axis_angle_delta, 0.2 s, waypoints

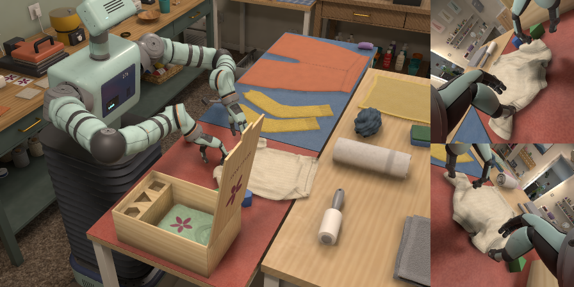R 491 -28 73, 7 2 -100, 94 33 7, 38, tips 13 14 104, 18 65 105, 3 65 105. L 502 135 72, 7 -3 -100, -89 44 -7, 38, tips 13 -14 105, 18 -64 106, 4 -64 105. Base. Camera 1076 -1083 1004, -39 71 -58, 89 46 -3

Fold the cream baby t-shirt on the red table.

right position: 0.0 0.0 -0.3; rotation: 0.18 -0.47 -0.87 0.1; gripper: 3.9; thumb: 0.0 0.0 0.0; index: 0.0 0.1 0.0; middle: 0.0 0.1 0.0
left position: 0.0 0.0 -0.4; gripper: 3.8; thumb: 0.1 0.0 0.0; index: 0.0 0.0 0.0; middle: 0.0 0.0 0.0
base: 0.0 0.0 0.0
